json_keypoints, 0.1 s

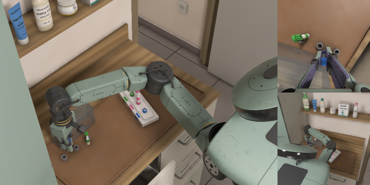R 719 253 46, 0 0 -100, -33 94 0, 10. Base. Camera -41 720 1260, 45 -51 -74, -75 -66 0
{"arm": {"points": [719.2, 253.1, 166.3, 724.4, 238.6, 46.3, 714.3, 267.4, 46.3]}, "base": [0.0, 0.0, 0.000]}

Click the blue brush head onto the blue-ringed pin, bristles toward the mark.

{"arm": {"points": [719.3, 253.1, 173.3, 722.6, 243.6, 53.3, 716.0, 262.5, 53.3]}, "base": [-0.1, -0.1, 0.000]}
